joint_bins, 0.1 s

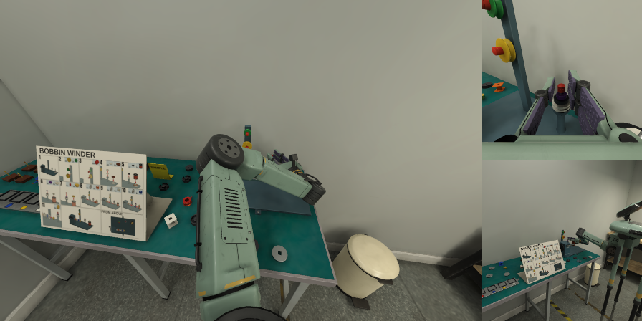R joints -23 109 120 107 159 104 -124, 877 -51 136, 85 52 0, 52 -85 0, 23. Torso joints 608. Base. Camera 243 12 554, 80 11 -58, 14 -99 0

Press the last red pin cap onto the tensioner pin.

128 128 128 128 128 128 128 53 128 128 128 128
